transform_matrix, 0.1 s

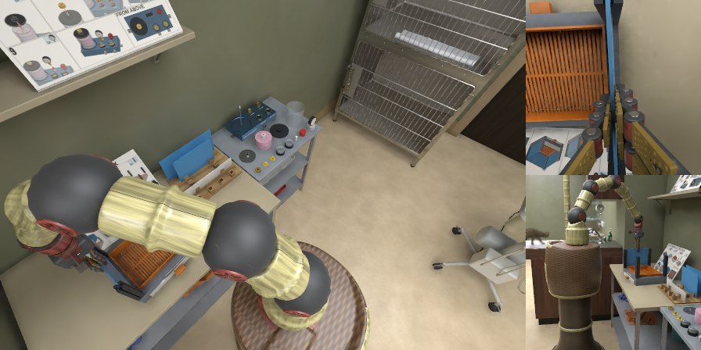R 590 319 218, 1 0 -100, -4 100 0, 3. Base. Camera 26 142 1074, 37 -44 -82, -76 -65 1
matrix: -0.999 -0.036 0.005 0.590 -0.036 0.999 0.000 0.319 -0.005 -0.001 -1.000 0.218; gripper: 0.003
base: 0.000 0.000 0.000

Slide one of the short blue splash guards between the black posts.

matrix: -0.999 -0.036 0.007 0.590 -0.036 0.999 0.001 0.319 -0.007 0.001 -1.000 0.209; gripper: 0.000
